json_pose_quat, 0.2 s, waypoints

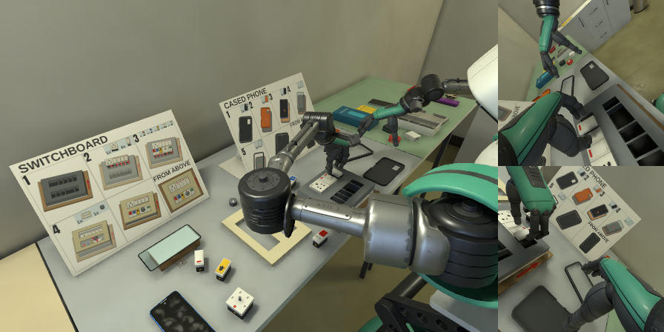R 470 -248 125, 0 0 -100, 94 34 0, 96, tips 15 -12 123, 21 106 124, 4 106 125, -13 107 122, -28 104 102. L 476 -44 90, -1 -1 -100, -14 99 -1, 38, tips 14 -20 124, 23 -72 125, 6 -72 125, -10 -42 57, -22 -41 53. Camera 17 612 633, 67 -47 -58, -59 -81 -2
{"right": {"position": [0.470, -0.248, 0.125], "rotation": [0.002, -0.573, -0.820, -0.001], "gripper": 0.096, "thumb": [0.015, -0.012, 0.123], "index": [0.021, 0.106, 0.124], "middle": [0.004, 0.106, 0.125], "ring": [-0.013, 0.107, 0.122], "little": [-0.028, 0.104, 0.102]}, "left": {"position": [0.476, -0.044, 0.090], "rotation": [0.004, 0.069, -0.998, 0.006], "gripper": 0.038, "thumb": [0.014, -0.020, 0.124], "index": [0.023, -0.072, 0.125], "middle": [0.006, -0.072, 0.125], "ring": [-0.010, -0.042, 0.057], "little": [-0.022, -0.041, 0.053]}}

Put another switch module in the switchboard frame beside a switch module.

{"right": {"position": [0.470, -0.248, 0.124]}, "left": {"position": [0.473, -0.021, 0.100], "rotation": [0.008, 0.069, -0.997, -0.034], "gripper": 0.056, "thumb": [0.015, -0.011, 0.124], "index": [0.023, -0.082, 0.125], "middle": [0.006, -0.082, 0.125], "ring": [-0.010, -0.041, 0.063], "little": [-0.021, -0.039, 0.058]}}
